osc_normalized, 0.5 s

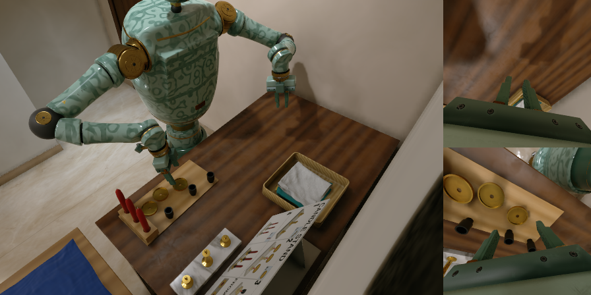R 311 -301 90, 17 15 -97, -66 75 0, 78. L 438 205 179, 20 1 -98, 87 46 18, 24. Base. Camera 897 -651 897, -48 50 -72, 74 67 -2

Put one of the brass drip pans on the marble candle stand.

[0.000, 0.000, -0.021, 0.000, 0.003, -0.012, -0.41, 0.000, 0.000, 0.000, 0.000, 0.000, 0.000, 0.56, 0.000, 0.000, 0.000]
